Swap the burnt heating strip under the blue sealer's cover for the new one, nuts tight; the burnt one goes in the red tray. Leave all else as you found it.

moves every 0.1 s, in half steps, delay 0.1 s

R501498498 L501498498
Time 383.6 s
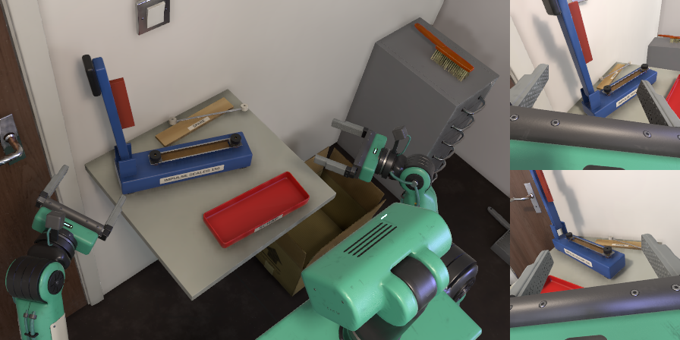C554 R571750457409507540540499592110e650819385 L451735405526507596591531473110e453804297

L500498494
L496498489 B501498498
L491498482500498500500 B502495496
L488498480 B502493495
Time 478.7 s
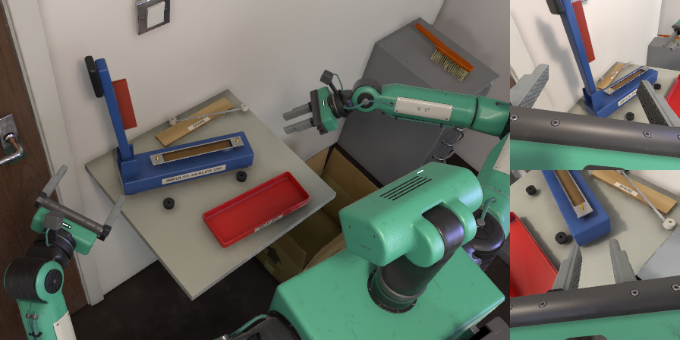C554 R553777489418558497496500600035e686732465 L450735405526507596591531473110e463805302

L516496508502506511500
L526494515502510516500
L538494523503514521500e490490529
L546494528506518528500e490490537
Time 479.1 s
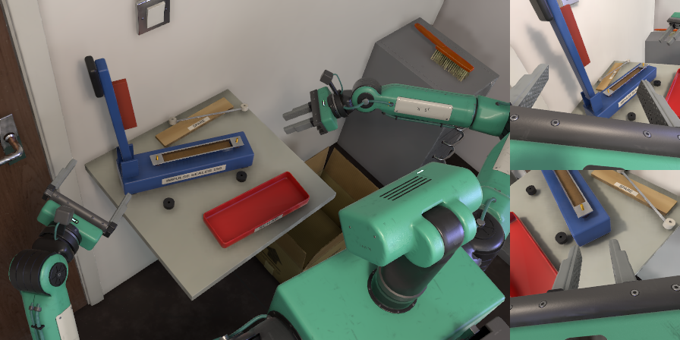C554 R553777489418558497496500600035e686732465 L455735408530509595586540469110e461804304

L556492532507522533500e484486542
L564492533508526539500e478482548
L573492534511530545500
L583492534513534552500
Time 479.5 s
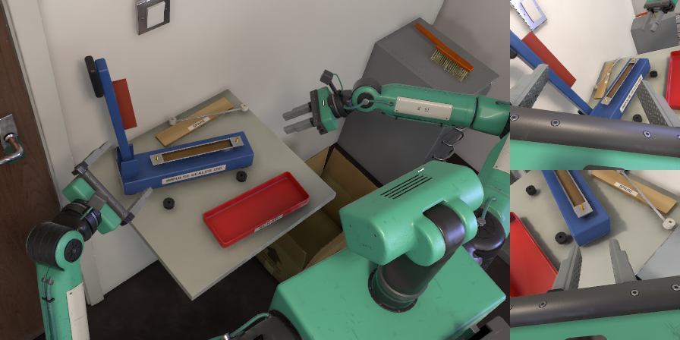C554 R553777489418558497496500600035e686731465 L468734416544514589565563458110e458801313

L590494531516536556500
L594496529517540557500
L595500523519544561500e470454564
L596506518523548566500e468446563
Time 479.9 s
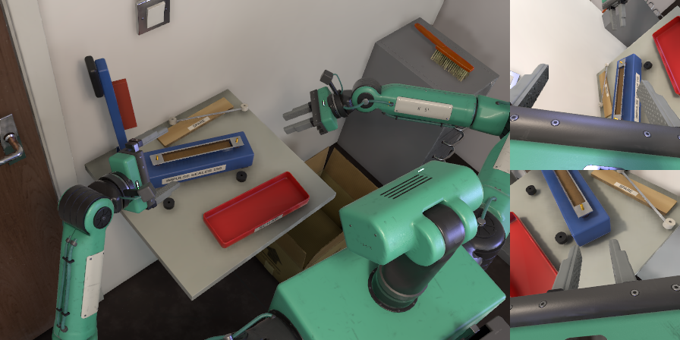C554 R553777489418558497496500600035e686731465 L488733424559527576518587455110e452794326

L593512512524552569500e470440564
L590518505524554569500e471436565
L584524500524558569500e473430562
L574530494524560569500e476426558
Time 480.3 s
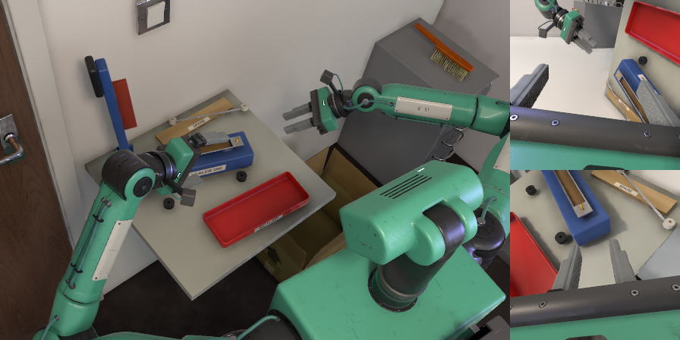C554 R553777489418558497496500600035e686731465 L509736427566549557456587477110e445781340

L561536488524562569500e477422552
L549540484521564567500e479420546
L535542483517566564500e485414545
L520544480515566560500e489412538
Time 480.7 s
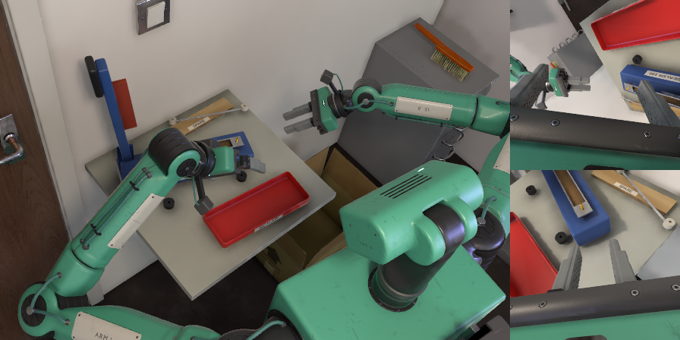C554 R553777489418558497496500600035e687731465 L522745425556574537417552522110e440763352

L507542478512564558500e491414532
L494540477507562555500e494414527
L484538477502560552500e496416521
L474532478498558549500e499420519
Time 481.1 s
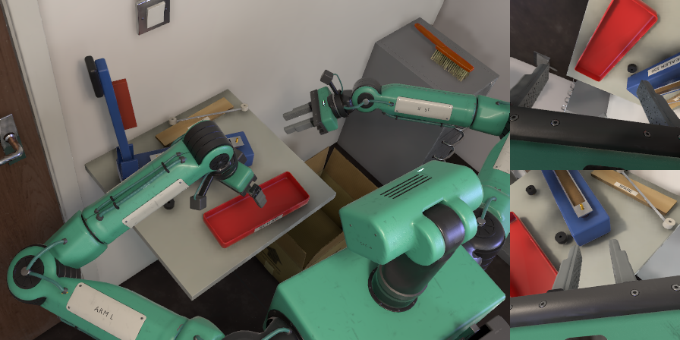C554 R553777489418558497496500600035e687731465 L523755421532593520425512565110e437744359

L468528479495554544500e499422512
Re495490504 L463522480492548541500e502430508
Re497504501 L458516480491542535500e503436502
L460514481489538531500e505446503
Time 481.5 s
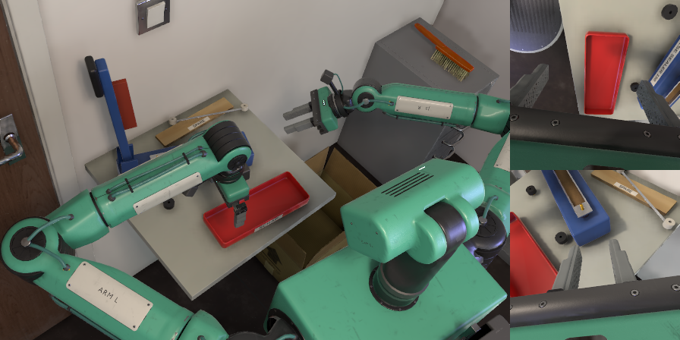C554 R553777489418558497496500600035e686730465 L516761417505600508456495590110e437727362

L461506483488532528500e504444501
L465504484489526524500e504456501
L468502486491522518500e506466499
L474502488491518513500e504472498
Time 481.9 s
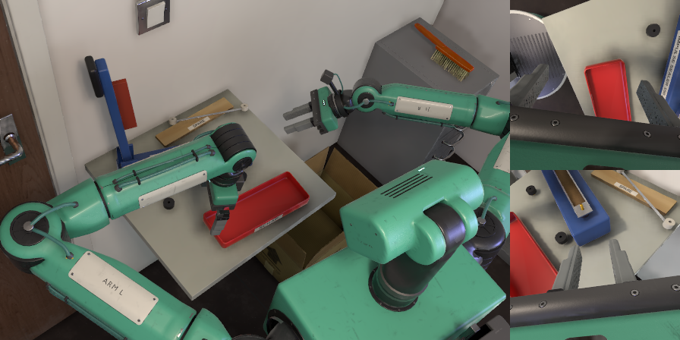C554 R553777489418558497496500600035e687731465 L508763413486599501479497598110e438715362

L479500491493512510500e504476498
L487498494496506507500
hold
hold
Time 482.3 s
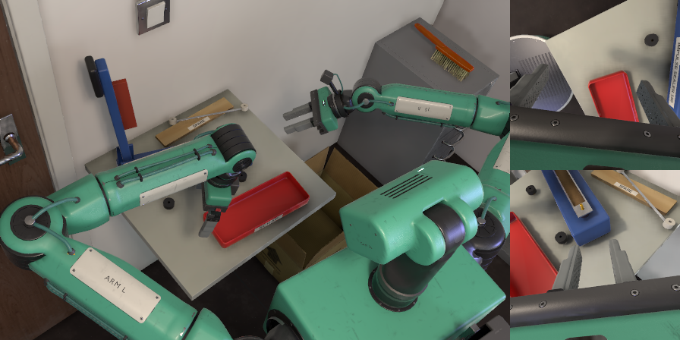C554 R553777489418558497496500600035e687731465 L504763412479598497487500599110e439710361

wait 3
L499498494
hold
hold
L500500500500500500496
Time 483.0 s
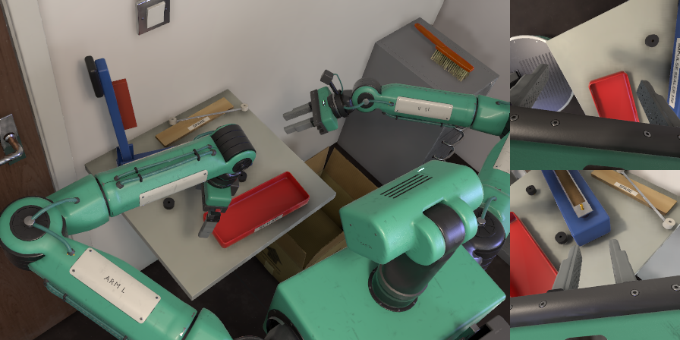C554 R553777489418558497496500600035e687731465 L504763412479598497487500599110e439710361

L501502513
L502506530501496498489
L502514554502494494500
L503518574501492491490
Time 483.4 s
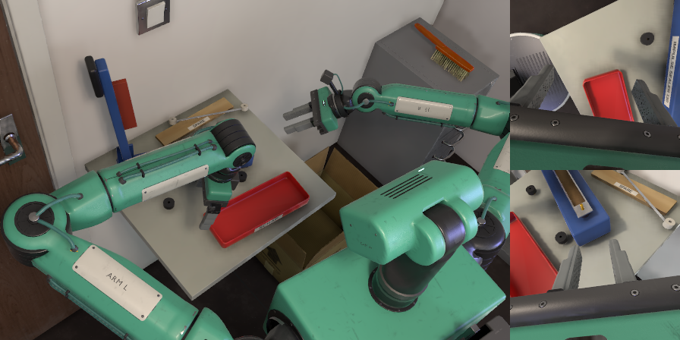C554 R553777489418558497496500600035e687731465 L504765417481598497485500599098e440710363

L503520586503490492500
L504522592503488492490
L505522594504488491500e531518547
L505522594504490491489
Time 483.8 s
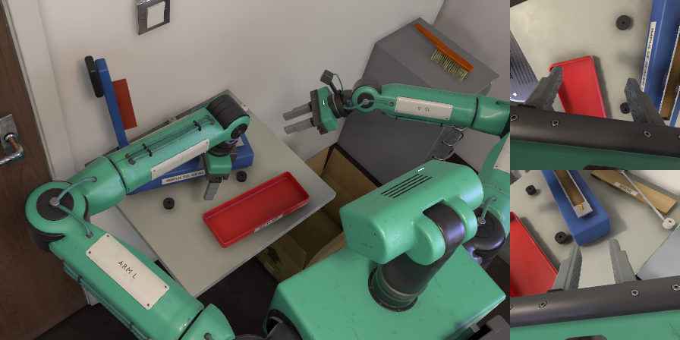C554 R553777489418558497496500600035e687731465 L505770437488599496477501597078e445715372

L505520594506490492500
L503520596506488492490
L503520596506488492500
L504522592506490492494
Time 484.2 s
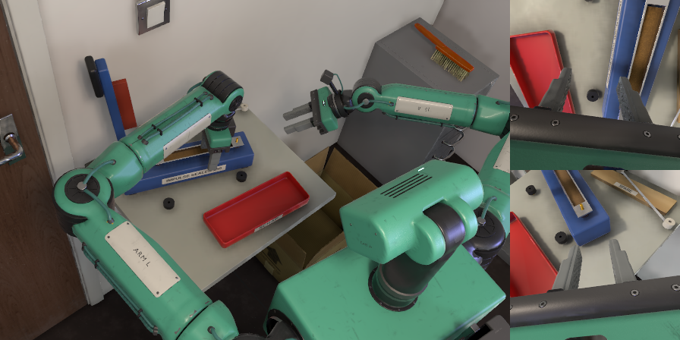C554 R553777489418558497496500600035e687731465 L506775459495600497469501595057e453720383

L502532580504490493500e546520543
L501538563503492495500
L501538534
L501532510
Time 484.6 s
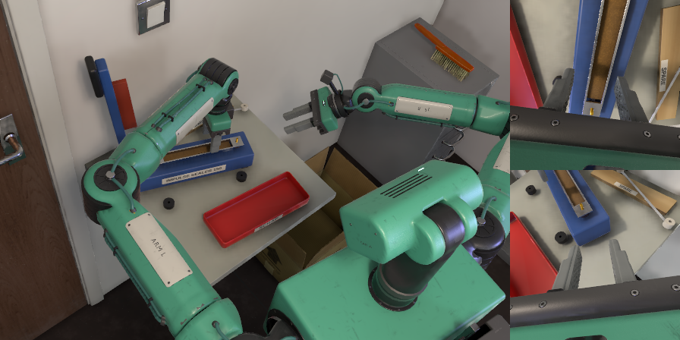C554 R553777489418558497496500600035e687731465 L506783475500600499463501593051e463725392

L498516499503500499500
hold
hold
hold
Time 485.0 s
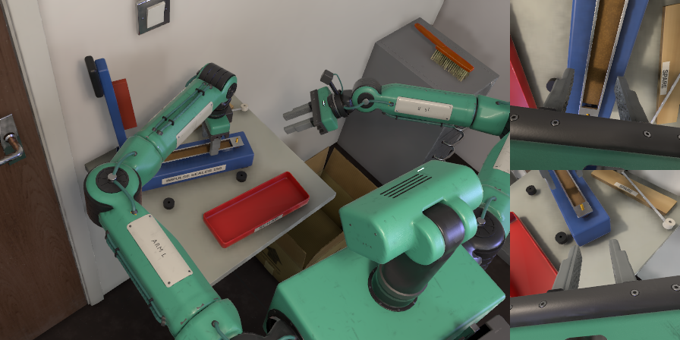C554 R553777489418558497496500600035e687731465 L506786476500600500463500593051e463727393

L499512497
L498524499
L496528499
L496524499
